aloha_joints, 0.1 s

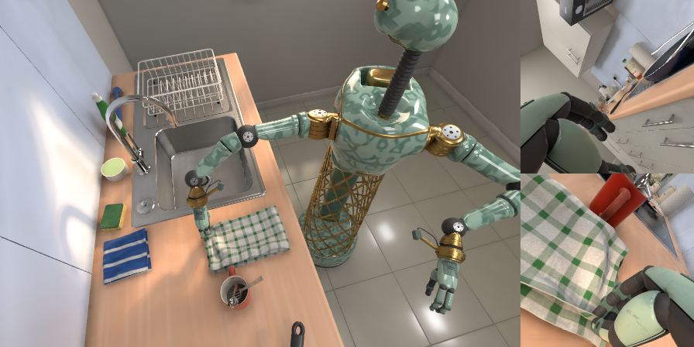R joints 106 69 31 41 -11 -52 -76, 402 -500 920, 0 0 -100, 96 27 0, 0, tips 14 36 102, 18 46 104, 3 48 104. L joints 82 63 77 121 -3 50 -83, 494 178 987, 57 -10 -82, -82 7 -57, 40, tips 13 -13 105, 18 -66 105, 4 -66 105. Torso joints 719. Camera 691 -212 1771, -54 -16 -83, -22 98 -4
[1.432, 1.107, 1.352, 2.108, -0.047, 0.872, -1.441, 0.50, 0.013, -0.013, 0.105, 0.018, -0.066, 0.105, 0.004, -0.066, 0.105, 1.852, 1.207, 0.537, 0.710, -0.193, -0.903, -1.324, 0.00, 0.014, 0.036, 0.102, 0.018, 0.046, 0.104, 0.003, 0.048, 0.104, 0.719]

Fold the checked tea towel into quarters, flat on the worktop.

[1.431, 1.106, 1.352, 2.107, -0.047, 0.872, -1.441, 0.50, 0.013, -0.013, 0.105, 0.018, -0.066, 0.105, 0.004, -0.066, 0.105, 1.847, 1.206, 0.539, 0.703, -0.189, -0.907, -1.326, 0.00, 0.014, 0.041, 0.100, 0.018, 0.041, 0.102, 0.003, 0.047, 0.103, 0.719]
